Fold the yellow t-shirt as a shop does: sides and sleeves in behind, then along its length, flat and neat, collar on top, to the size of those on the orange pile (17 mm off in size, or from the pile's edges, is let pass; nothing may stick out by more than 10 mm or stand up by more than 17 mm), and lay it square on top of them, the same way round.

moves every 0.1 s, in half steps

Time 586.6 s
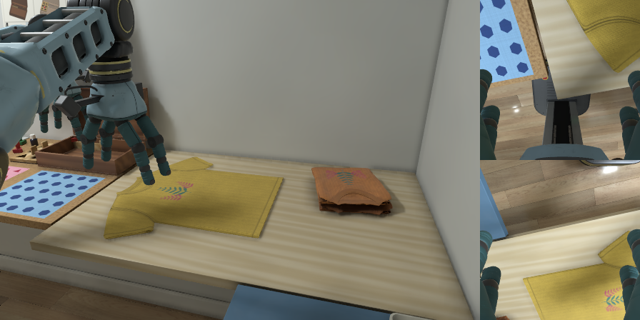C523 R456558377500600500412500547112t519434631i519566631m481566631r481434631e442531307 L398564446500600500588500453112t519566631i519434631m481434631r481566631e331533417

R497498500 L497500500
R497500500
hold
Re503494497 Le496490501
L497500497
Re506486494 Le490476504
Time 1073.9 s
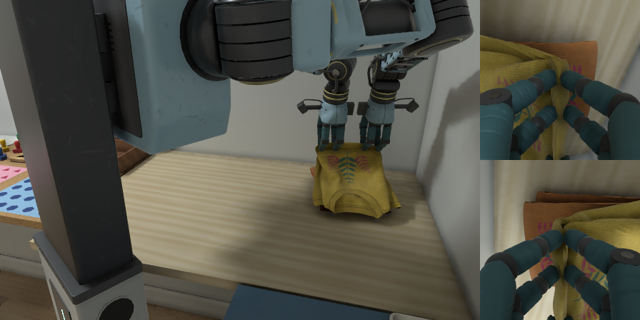C523 R587585471501597526498526403000t519495631i519511633m481510632r481493631e571505386 L559585472501597526502474596000t519507631i519491632m481491631r481510632e486516478

R497514517503500500500 L496514518
R496514516503500500500 L497514517503500500500
R497514514504500499500 L497514514
R497512514 L497512514503502500500
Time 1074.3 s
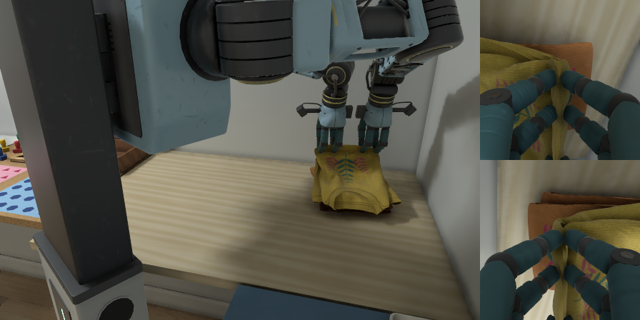C523 R587587474501596527498527404000t519495631i519511633m481510632r481493631e569508389 L559587475500596527502473596000t519507631i519491632m481491631r481510632e486517478

R498510513 L496512513
R497510511503500500500 L496510513503500500500
R497510511 L496510513503500500500
R497510511503500500500 L497510511
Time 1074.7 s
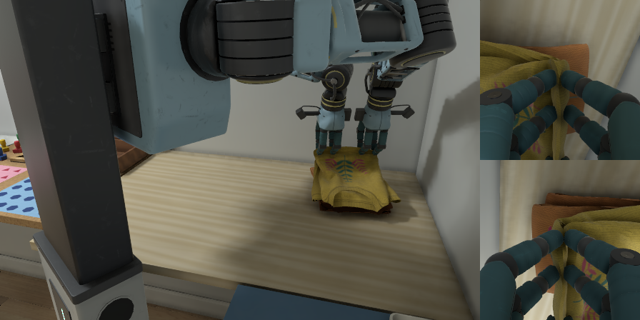C523 R587589476501596529498529404000t519495631i519511633m481510632r481493631e569510390 L559589477500596528502472596000t519507631i519491632m481491631r481510632e486518478

hold
R497502503
hold
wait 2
R497490497 L497490500
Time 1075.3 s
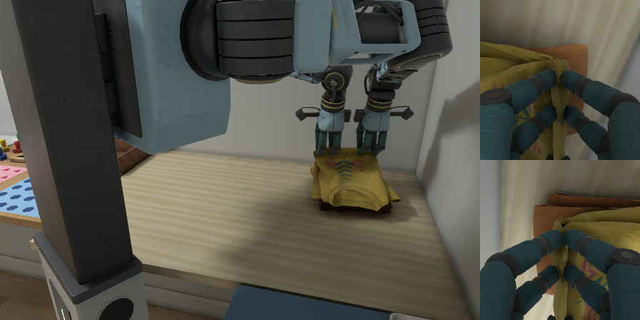C523 R587590477500596529498529404000t519495631i519511633m481510632r481493631e568511391 L559590478501596529502471596000t519507631i519491632m481491631r481510632e486519478

R499482496499500499500 L499482499499500499500
R499474496497500500500 L499476496497500500500
R499472493 L499472493497500500500
R499470493496500501500 L497470491497500500500
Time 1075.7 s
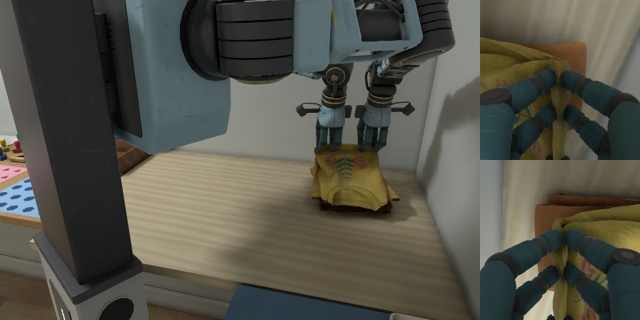C523 R588587477501596528498528404000t519495631i519511633m481510632r481493631e568509391 L559587477501596528502472596000t519507631i519491632m481491631r481510632e485517478

R499470490 L499470490497500500500
R497468489494500500500 L497468489494500500500
R497466486494500500500 L499466487494500500500
R499462482494500500500e501476496 L499462484494500500500
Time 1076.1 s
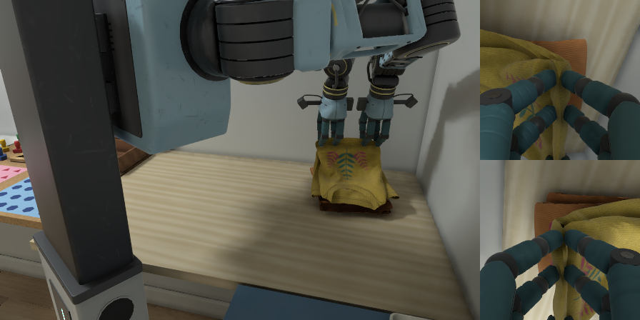C523 R588582475500597525498525403000t519495631i519511633m481510632r481493631e569506390 L560582475501597525502475597000t519507631i519491632m481491631r481510632e485515479

R499462479494500500500e501472493 L497462480494500500500
R500458475494500500500e503470492 L497460475494500500500
R497458472492500500500e503476486 L499458470494500500500
R498458463492500500500 L498460463493500501500
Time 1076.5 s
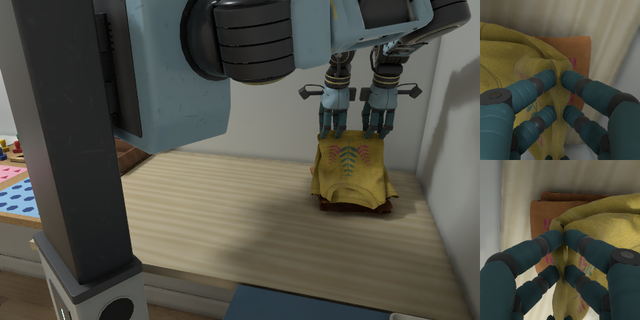C523 R588576472500597522498522403000t519495631i519511633m481510632r481493631e570500387 L560576472501598522502478598000t519507631i519491632m481491631r481509632e485512479

R496460456492500500500 L496460456492500500500
R496460450492500500500 L495460452492500500500
R495462446492500500500 L495462446492500500500
R496462445492500500500 L496464445492500500500
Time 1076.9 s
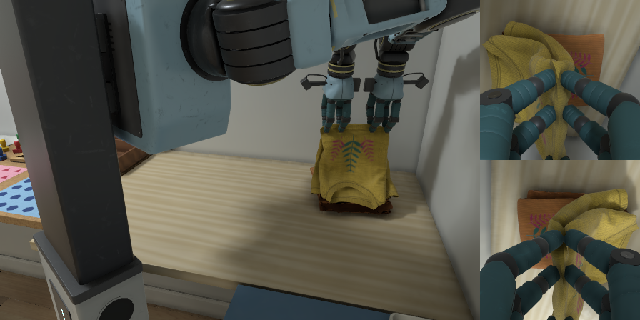C523 R588569464501598518498518402000t519495631i519511633m481510632r481493631e571496380 L560569465500598517502483598000t519507631i519491632m481491632r481509632e486509478

R495466443492500500500 L496466445492502500500
R496468442493500501500 L496468442492502500500
R496472442493500501500 L496472442
R496472442493500501500 L496474442494500500500
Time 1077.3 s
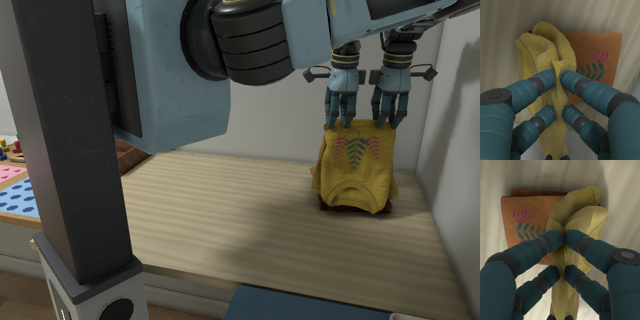C523 R588563453500599513498513401000t519495631i519511633m481510632r481493631e573492372 L559563453500599512502488599000t519507631i519491632m481491632r481509632e488507475

R496476442492500500500 L495476443494500500500
R496478445492500500500 L495476446494500500500
R496480448 L496478448494500500500
R495480452493500501500 L495480452494500500500
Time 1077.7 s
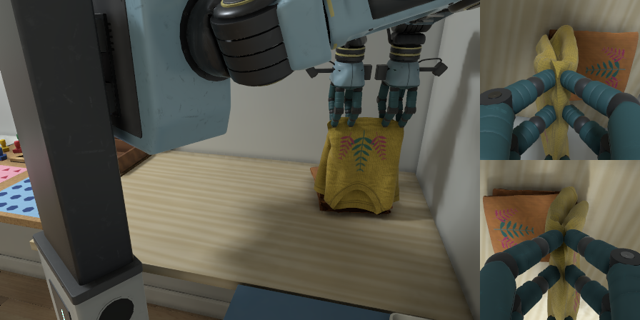C523 R588560444501600510498510400000t519495631i519511633m481510632r481493631e573490364 L559559445500600510502490599000t519507631i519491632m481491632r481509632e489505471

R498482455 L495484455494500500500
R496484459494500500500 L496486459494500500500
R496486462 L496488462494500500500
R496488465494500500500e497492477 L496488465
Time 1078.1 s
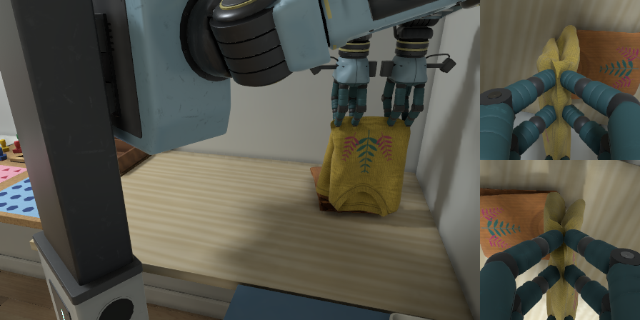C523 R587557436500600507498507400000t519495631i519511633m481510632r481493631e573489357 L559557437500600507502493600000t519507631i519491632m481491632r481509632e491505468

R496490467 L495490469496500499500
R497490472 L495490472
R496492476497500500500 L497492475
R497492477 L497492477497500500500
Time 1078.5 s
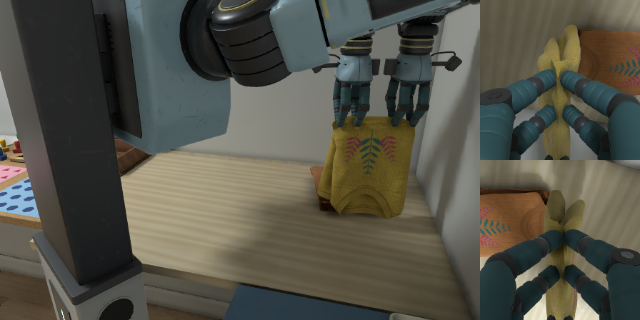C523 R587555430500600505498505400000t519495631i519511633m481510632r481493631e573488353 L559555431500600505502495600000t519507631i519491632m481491632r481509632e491504466

R496492479497502500500 L497492477t500471480
R496494484
hold
hold
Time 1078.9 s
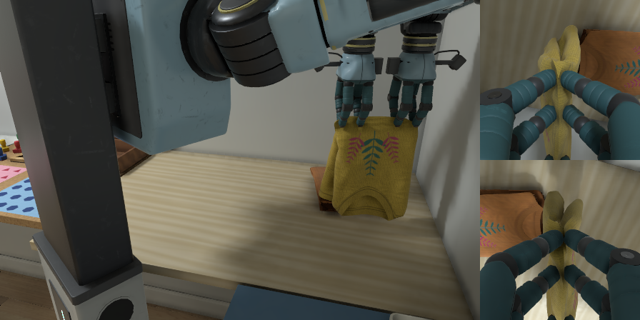C523 R587554427500600504498504400000t519495631i519511633m481510632r481493631e573488351 L559554428500600504502496600000t518507631i519491632m481490632r481509632e492504464

hold
hold
hold
hold
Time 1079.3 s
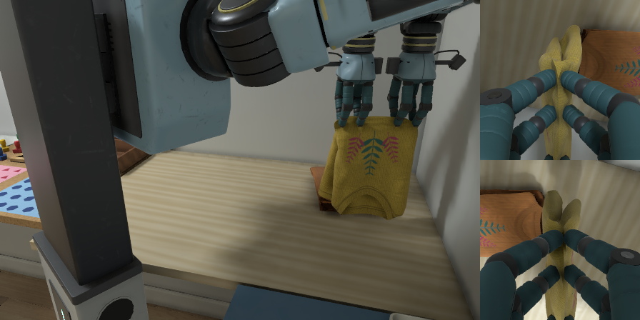C523 R587554428500600504498504400000t519495631i519511633m481510632r481493631e573488351 L559554428500600504502496600000t518507631i519491632m481490632r481509632e492504464

hold
hold
hold
hold
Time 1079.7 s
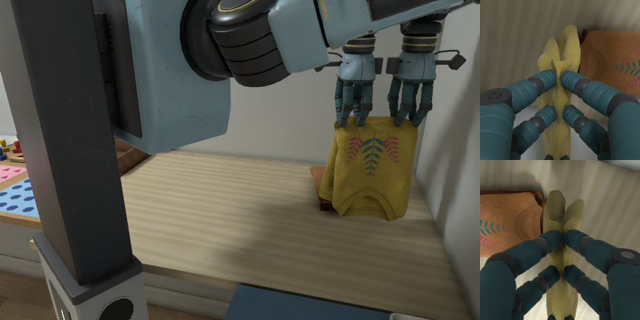C523 R587554427500600504498504400000t519495631i519511633m481510632r481493631e573488351 L559554428500600504502496600000t518507631i519491632m481490632r481509632e492504464

hold
hold
hold
hold
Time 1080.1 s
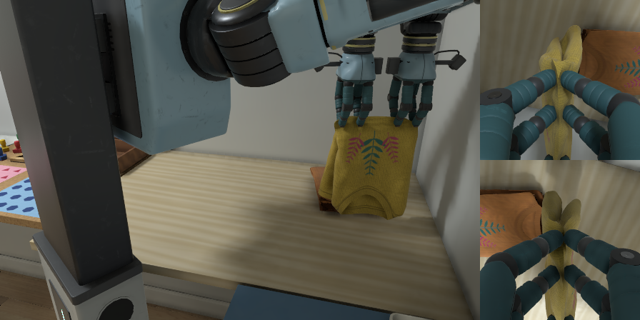C523 R587554427500600504498504400000t519495631i519511633m481510632r481493631e573488351 L559554428500600504502496600000t518507631i519491632m481490632r481509632e492504464

hold
hold
hold
hold
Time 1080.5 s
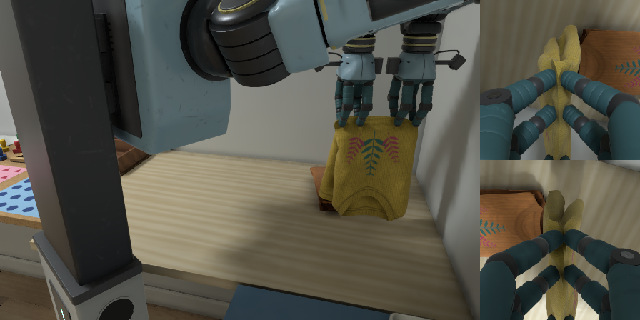C523 R587554427500600504498504400000t519495631i519511633m481510632r481493631e573488351 L559554428500600504502496600000t518507631i519491632m481490632r481509632e492504464

hold
hold
hold
hold
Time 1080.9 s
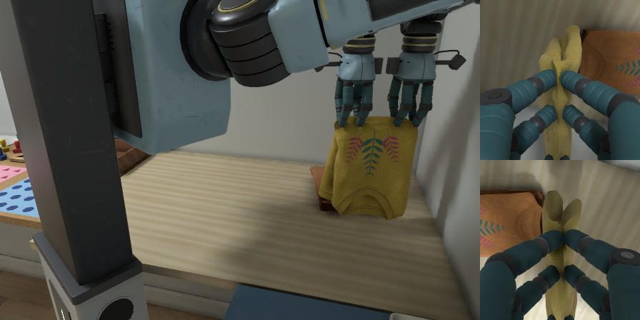C523 R587554427500600504498504400000t519495631i519511633m481510632r481493631e573488351 L559554428500600504502496600000t518507631i519491632m481490632r481509632e492504464

hold
hold
hold
R497494500 L496494499
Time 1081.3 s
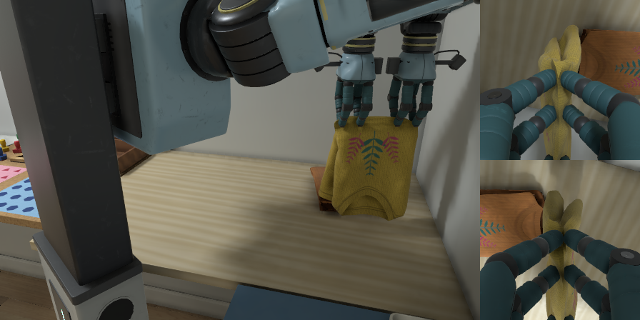C523 R587554427500600504498504400000t519495631i519511633m481510632r481493631e573488351 L559554428500600504502496600000t518507631i519491632m481490632r481509632e492504464

R497490500 L496490499
R497484500 L496484499
R496480499 L496482501
R496476499 L496478501
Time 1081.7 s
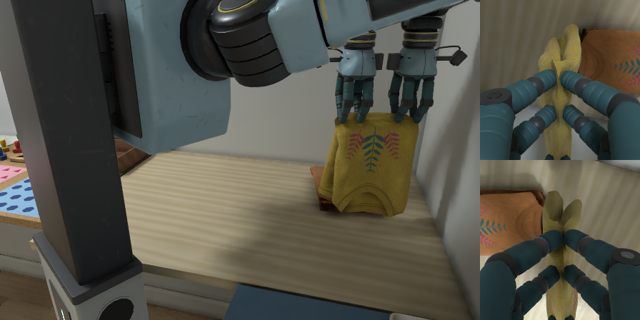C523 R587552427500600504498504400000t519495631i519511633m481510632r481493631e572488351 L559552428500600504502496600000t518507631i519491632m481490632r481509632e492503464

R497474500503500500500 L496476501503502500500
R497476500 L496474499
R497478500 L496476499
R496480499 L496480499
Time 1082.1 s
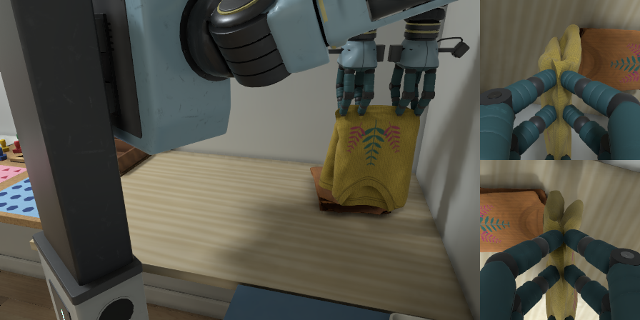C523 R587548427500600505498505400000t519495631i519511633m481510632r481493631e572487350 L559548428500600505502495600000t518507631i519491632m481491632r481509632e492501463

R497484500 L496486501
L496492501
hold
hold
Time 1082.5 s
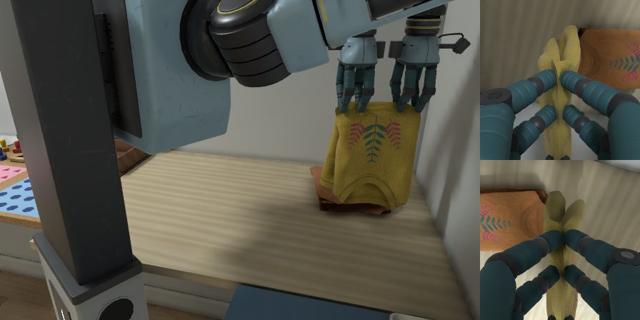C523 R587547428500600505498505400000t519495631i519511633m481510632r481493631e572487350 L559547428500600505502495600000t518507631i519491632m481491632r481509632e492500463

hold
hold
hold
B499500503
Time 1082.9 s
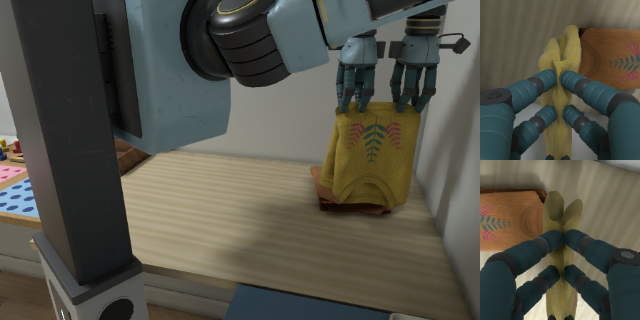C523 R587547427500600505498505400000t519495631i519511633m481510632r481493631e572487350 L559547428500600505502495600000t518507631i519491632m481491632r481509632e492500463

B496500513
B492499528
R494496500 B488499543
B484498555
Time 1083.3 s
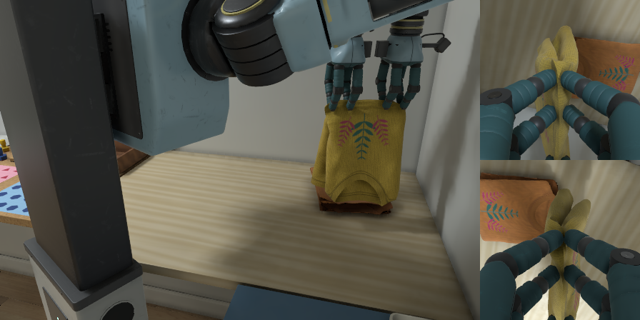C523 R581547437499600505507505400000t519495631i519511633m481510632r481493631e572487356 L553547435500600505493495600000t518507631i519491632m481490632r481509632e485500463

B481498565
B479498572
B479498576
B478497576
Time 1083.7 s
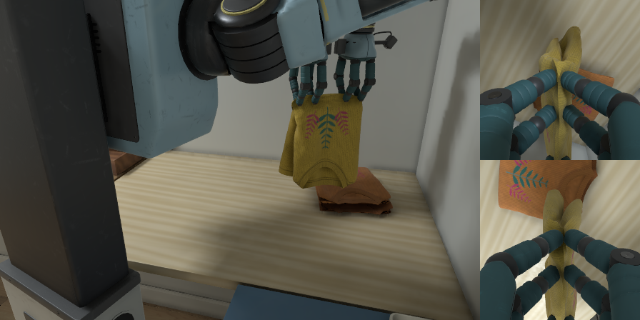C523 R565546453499600505524505403000t519495631i519511633m481510632r481493631e572487374 L538547446499600505476495597000t518507631i519491632m481490632r481509632e464500461

B479497574
B480498569
L497498497 B483499561
L497498500500498500500 B486499549
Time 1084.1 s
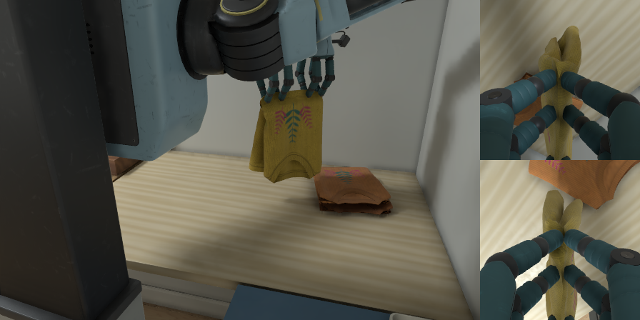C523 R543546468498600504545505411000t519495631i519511633m481510632r481493631e567487391 L518547455498600504455495589000t517507631i519491632m481491632r481509632e445500455

B490499536
B494499521
hold
hold
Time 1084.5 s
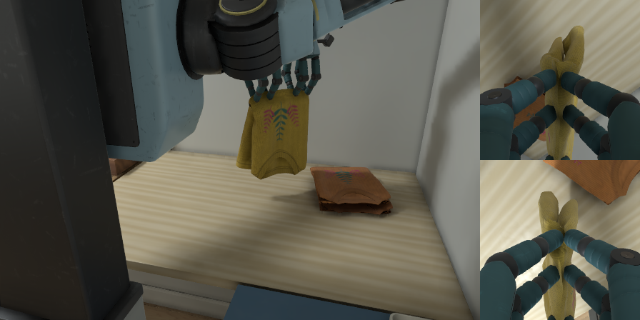C523 R538547471497600504550505413000t519495631i519511633m481510632r481493631e565487397 L513547457497600504450495587000t517507631i519491632m481491632r481509632e438500451

hold
hold
hold
hold
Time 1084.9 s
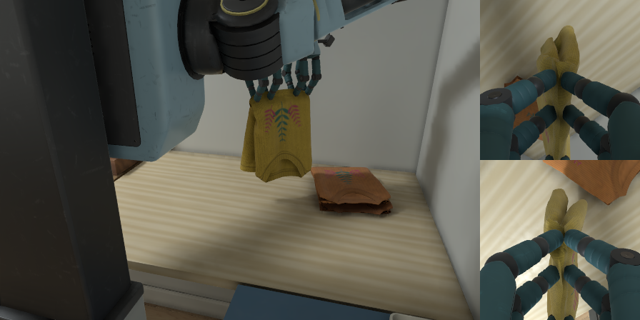C523 R538547471497600504549505413000t519495631i519511633m481510632r481493631e565487397 L513547457497600504450495587000t517507631i519491632m481491632r481509632e438500452

hold
hold
R499498499500498500500
hold
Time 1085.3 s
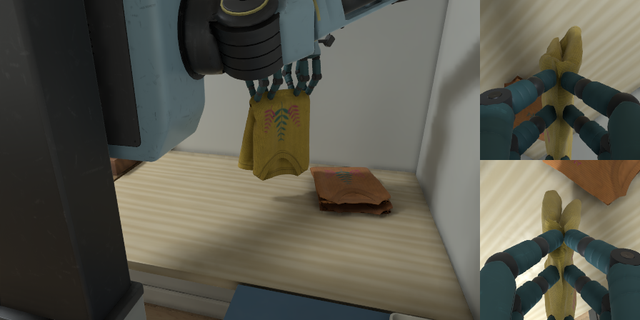C523 R538547471497600504550505413000t519495631i519511633m481510632r481493631e565487397 L513547457497600504450495587000t517507631i519491632m481491632r481509632e438500452

hold
hold
hold
hold
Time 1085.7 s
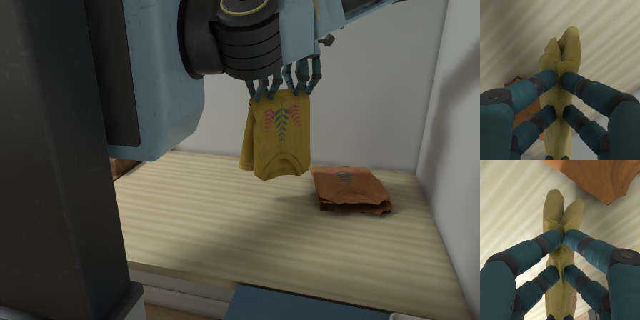C523 R538546471497600504550505414000t519495631i519511633m481510632r481493631e565487397 L513547457497600504450495587000t517507631i519491632m481491632r481509632e438500452

hold
hold
R490498501500506500500 L487498504501504501500
R483498503503510500500 L477498511503510500500
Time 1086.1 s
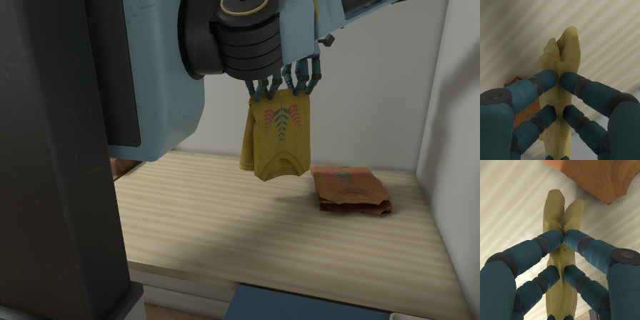C523 R538546471497600504549505413000t519495631i519511633m481510632r481493631e565487397 L513547458497600504451495587000t517507631i519491632m481491632r481509632e438500452

R474500505504514501500 L467500518504514501500
R470500507504516501500 L462500524504516501500
R465500510504520501500 L457500528504518501500
R463500511504522501500 L454500531504522501500
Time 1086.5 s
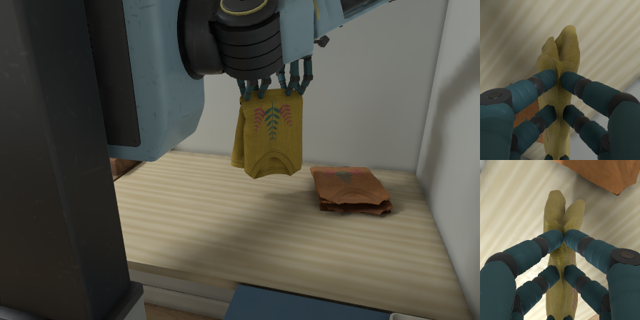C523 R533547473497600507539507408000t519495631i519511633m481510632r481493631e564486398 L507547462497600507461492592000t518507631i519491632m481491632r481509632e433500457

R459502515506524503500 L449502536506524503500
R455502517506526503500 L444504540506528503500
R449504519508530503500 L439504549507530504500
R443506522508532503500 L436506555508532503500
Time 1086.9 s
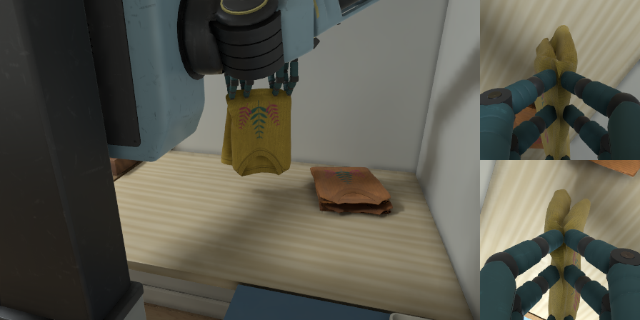C523 R527547476497599510526511404000t519495631i519511633m481510632r481493631e562485402 L499547469497599511474489596000t518507631i519491632m481491632r481509632e424500462

R440508528508534503500 L433508560508532503500
R437508530507534501500 L432510562507532501500
R437510533508532500500e459484546 L433510566507532501500
R436512535508532500500 L434512567507532501500
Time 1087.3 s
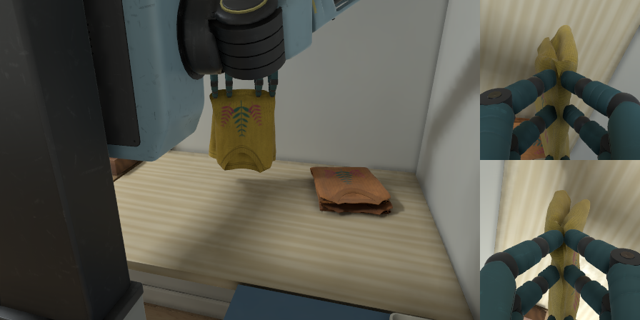C523 R515549483499599516504516401000t519495631i519511633m481510632r481493631e556483409 L487549482500599516496484599000t518507631i519491632m481491632r481509632e412500467

R440514536508530500500 L439514566507530501500
R443516536507528501500 L443516564506528500500
R447516538506526500500 L448518562506526500500
R452518536506524500500 L453518560506524500500
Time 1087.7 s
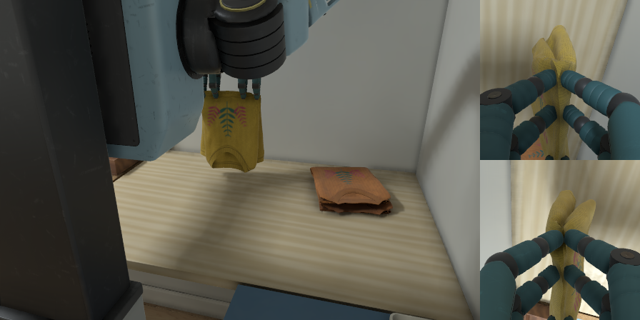C523 R506552490503598519487519403000t519495631i519511633m481510632r481493631e549481417 L477553493502598519512481597000t519507631i519491632m481491632r481509632e402502470

R457516534504520499500 L458518555506520500500
R462516529504518499500 L464516549506518500500
R467514527504514499500 L471514542504516499500
R473514524504512501500 L476512535503514500500
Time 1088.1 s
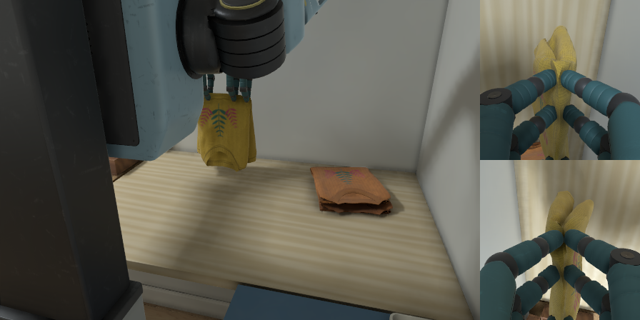C523 R499555496505598521478521405000t519495631i519511633m481510632r481493631e541482423 L472556502505598521523479595000t519507631i519491632m481491632r481509632e396504471

R476512521503510500500 L478512532503510500500
R479510518503510500500 L481510527503508500500
L487506518503506500500
R493502504 L493502507
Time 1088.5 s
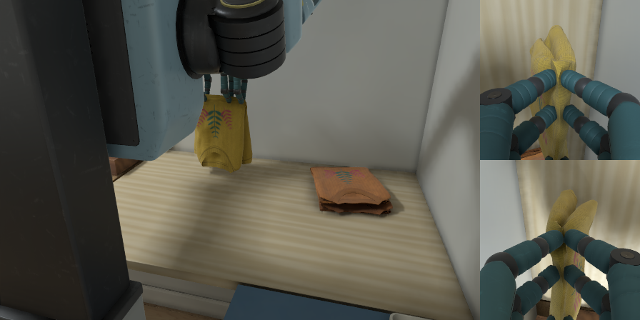C523 R496557499506597521473522406000t519495631i519511633m481510632r481493631e537484427 L469557507506598521527478594000t519507631i519491632m481491632r481509632e393505471

hold
hold
hold
hold
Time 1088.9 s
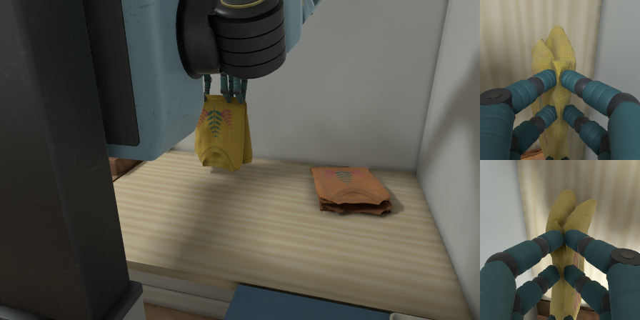C523 R496557499506597522473522406000t519495631i519511633m481510632r481493631e537484427 L469557507506597522527478594000t519507631i519491632m481491631r481509632e393505471

hold
R500500497 L500498497
R503500497 L503498497
hold
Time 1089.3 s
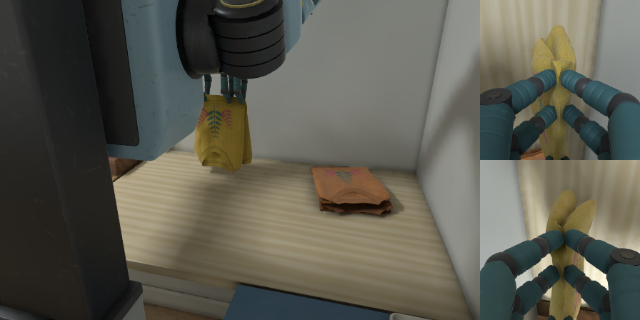C523 R496557499506597522473522406000t519495631i519511633m481510632r481493631e537484427 L469557507506597522527478594000t519507631i519491632m481491631r481509632e393505471

hold
R500498497
hold
hold
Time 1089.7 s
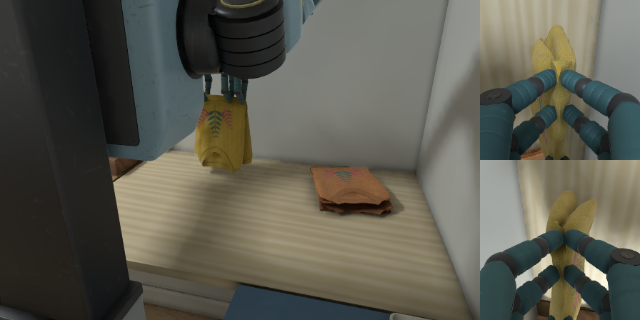C523 R497557499506597522473522406000t519495631i519511633m481510632r481493631e537484427 L469557507506597522527478594000t519507631i519491632m481491631r481509632e393505471

hold
hold
hold
hold
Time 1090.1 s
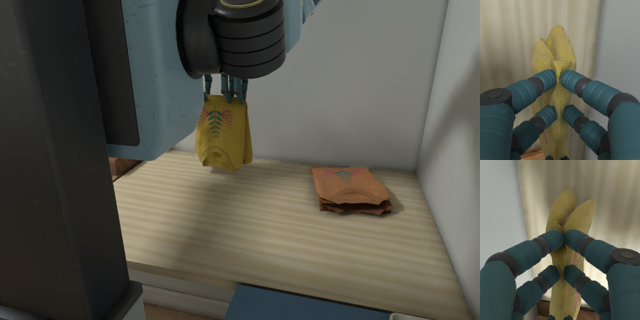C523 R497557499506597522473522406000t519495631i519511633m481510632r481493631e537484427 L469557507506597522527478594000t519507631i519491632m481491631r481509632e393505471

hold
hold
R501502507 L501502507501502499500
R505504517503500500500 L504504518
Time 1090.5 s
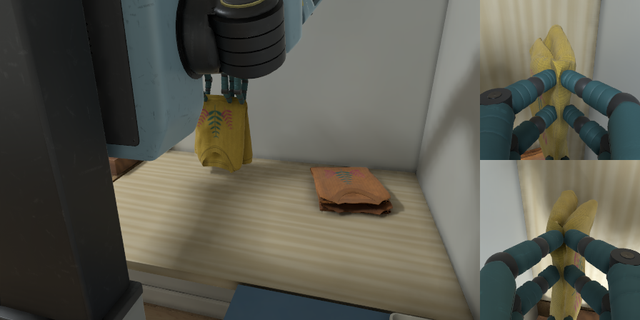C523 R497558500506597522473522406000t519495631i519511633m481510632r481493631e537484427 L470558508506597522528477593000t519507631i519491632m481491631r481509632e393505471

R507508524504500499500 L507508524504502499500
R507510524 L507510524504500499500
R505512520504502499500 L505512520504500499500
R504514516504502499500 L504512516504500499500
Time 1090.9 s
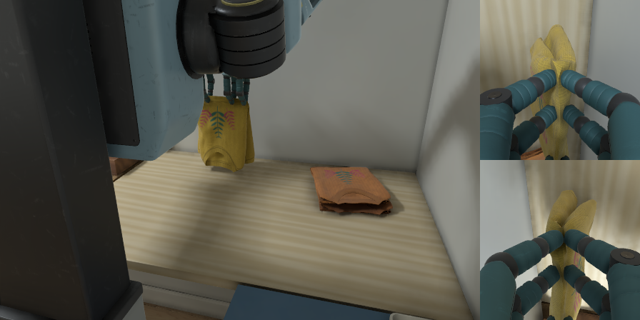C523 R498560504507597523472524407000t519495631i519511633m481510632r481493631e535486429 L471560512507597523528476593000t519507631i519491632m481491631r481509632e396506471

R503516511 L501516510
R501518504503500500500 L501520504
R499526496 L499526496
R497530486 L496530487
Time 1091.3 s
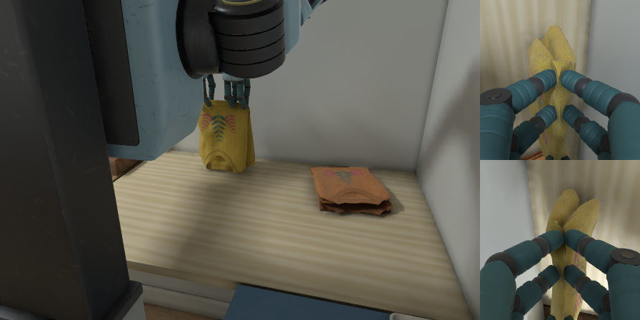C523 R498564505507597525472526407000t519495631i519511633m481510632r481493631e535488430 L471564513507597524528475593000t519507631i519491632m481491631r481509632e396508471

R495530477 L493530479
R492524472e503498497 L492524472
R489520463501500499500e503490494 L489520463501500499500
R488516456 L486516455
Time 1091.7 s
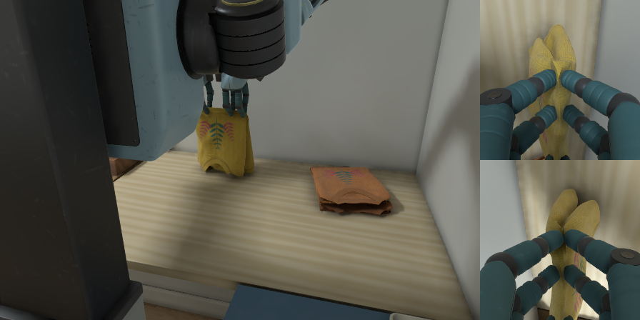C523 R497568500508597525473526407000t519495631i519511633m481510632r481493631e536488429 L470568509508597525527474593000t519507631i519491632m481491631r481509632e393510471

R485516448503500500500 L485516448503500500500
R484514443 L484516443
R485518442503500500500 L485518442503500500500
R485520442 L484520443
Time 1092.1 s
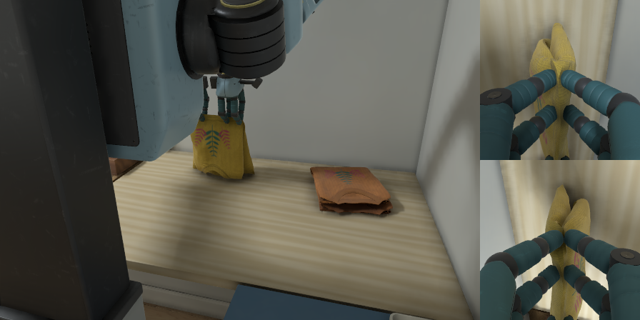C523 R494571491508596527473528408000t519495631i519511633m481510632r481493631e538485427 L467571499508596527527472592000t519507631i519491632m481491631r481509632e388511471

R484526443501500499500 L484524443501502499500
R484530443501500499500 L484528443503502500500
R484532443503500500500 L484534443503502500500
R485534445503500500500e504508501 L485536445504500499500
